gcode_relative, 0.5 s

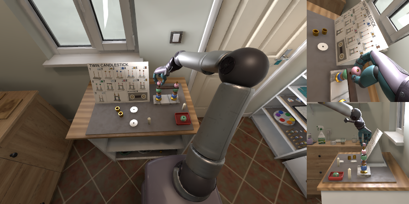R 610 64 209, 0 0 -100, 59 81 0, 23, tips 15 27 124, 24 65 125, 7 65 126, -11 43 56, -22 42 51. Base. Head -4 52. Camera 18 148 753, 62 -4 -78, -7 -100 0

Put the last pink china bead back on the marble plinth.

G91 G1 X0.1 Y0.5 Z-18.7 A0.0 B0.0 C0.0 S8.4
